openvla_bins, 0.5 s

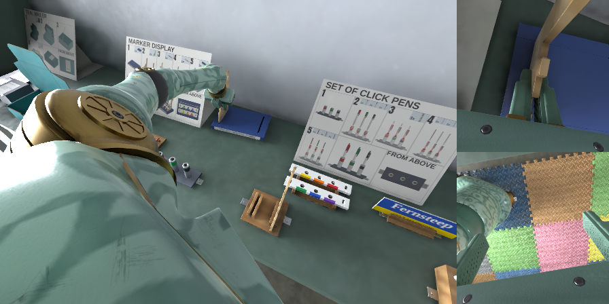R 455 291 155, 0 66 75, 93 28 -25, 110. L -21 -193 903, 14 28 95, 94 25 -22, 5. Base. Head 57 49. Camera 632, 0 -66 -76

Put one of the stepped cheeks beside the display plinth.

128 128 128 128 128 128 255 128 131 133 140 130 124 1 128 128 128 128 128
